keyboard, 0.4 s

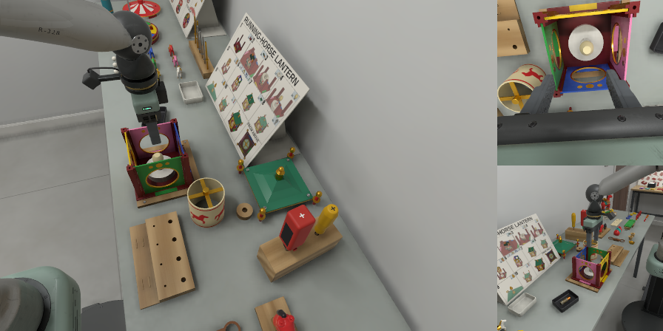R -187 486 477, 0 100 0, -35 0 94, 67. Base. Camera 684, 6 79 61, 100 -8 0

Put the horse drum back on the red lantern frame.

> d78 f9 s66 x28
